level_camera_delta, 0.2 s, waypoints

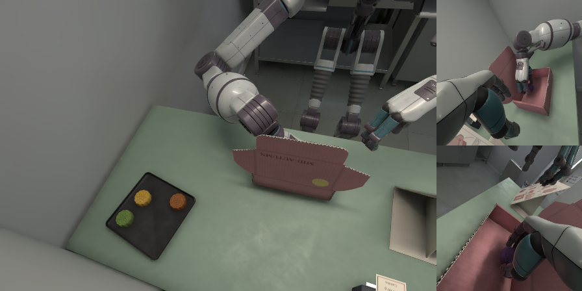R 136 727 376, -4 99 -12, 92 -1 -39, 46, tips 21 23 153, 30 88 154, 5 91 154. L 341 563 379, -12 99 -6, 90 14 42, 70, tips 21 -13 153, 30 -103 154, 6 -103 154. Base. Camera 1654, -11 82 56, 99 14 0

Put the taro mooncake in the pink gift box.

R500515500500500500485t500502500i500499500m500499500 L500500500500500500501t500500500i500500500m500500500 B500500500
